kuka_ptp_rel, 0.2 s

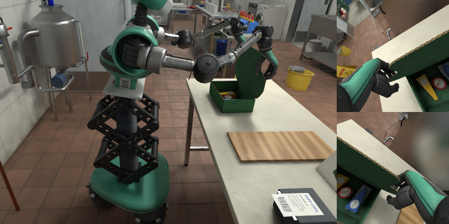R joints 86 12 -46 59 48 -96 29, 653 -80 999, -28 5 -96, 96 8 -28, 23, tips 15 28 124, 21 65 125, 4 68 125, -13 66 121, -28 68 110. L joints 80 31 -44 76 52 -100 39, 626 206 994, -26 -11 -96, -95 -16 28, 24, tips 15 -29 124, 21 -67 125, 4 -69 125, -13 -67 122, -28 -69 109. Torso joints 215. Base. Camera 157 -1189 1402, 4 87 -49, 100 -2 3

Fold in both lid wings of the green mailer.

R: PTP_REL {A1 -0.86, A2 -0.01, A3 -0.21, A4 0.06, A5 -0.53, A6 0.67, A7 0.50}
R: GRIP(18.9)
R: SET_thumb({thumb_x 0.0, thumb_y 5.4, thumb_z 0.2})
R: SET_index({index_x 0.0, index_y -4.3, index_z 0.3})
R: SET_middle({middle_x 0.0, middle_y -2.9, middle_z 0.8})
R: SET_ring({ring_x 0.0, ring_y -6.9, ring_z 0.1})
R: SET_little({little_x -0.1, little_y -8.0, little_z 0.1})
L: PTP_REL {A1 -1.16, A2 0.06, A3 0.04, A4 0.36, A5 -0.47, A6 1.12, A7 0.65}
L: GRIP(19.5)
L: SET_thumb({thumb_x 0.0, thumb_y -4.5, thumb_z 0.0})
L: SET_index({index_x 0.0, index_y 2.9, index_z 1.1})
L: SET_middle({middle_x 0.0, middle_y 3.5, middle_z 0.5})
L: SET_ring({ring_x 0.0, ring_y 5.1, ring_z 0.0})
L: SET_little({little_x -0.1, little_y 6.4, little_z 0.1})
